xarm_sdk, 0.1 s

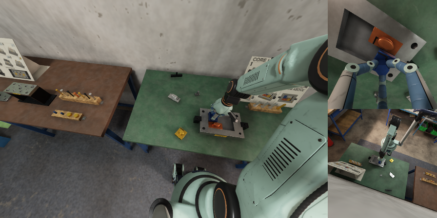R 381 -46 904, 1 0 -100, 2 100 0, 21, tips 0 -18 146, 15 9 145, -17 10 146. Base. Camera 38 220 1506, 49 7 -87, 15 -99 0
arm.set_servo_cartesian([380.9, -45.8, 903.7, -179.9, 0.6, 178.8])
arm.set_gripper_position(127)
arm.move_thumb(0.0, -18.4, 145.7)
arm.move_index(15.4, 9.1, 145.4)
arm.move_middle(-16.8, 9.9, 145.5)
base.move(0.0, 0.0, 0.0)

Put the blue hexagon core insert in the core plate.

arm.set_servo_cartesian([381.2, -47.8, 900.7, -179.7, 0.5, 178.8])
arm.set_gripper_position(38)
arm.move_thumb(0.0, 3.8, 133.2)
arm.move_index(-12.6, -7.7, 124.6)
arm.move_middle(11.3, -6.5, 126.1)
